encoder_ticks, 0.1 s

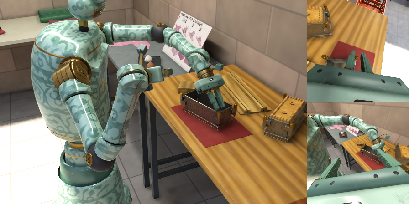R joints 41 46 26 121 -101 122 -73, 376 -279 333, 23 91 -35, 96 -16 22, 110. L joints 102 1 -100 64 -99 43 -6, 629 -145 125, 36 -60 -71, -86 -51 -1, 18. Torso joints 276. Base. Camera 423 -1275 799, -4 87 -50, 100 3 -4
2511,2573,2348,3424,904,3434,1214,110,3213,2063,905,2781,926,2538,1978,18,276,0,0,2048

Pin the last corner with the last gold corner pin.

2512,2573,2347,3425,903,3434,1215,110,3265,2123,914,2873,926,2567,2005,18,276,0,0,2048
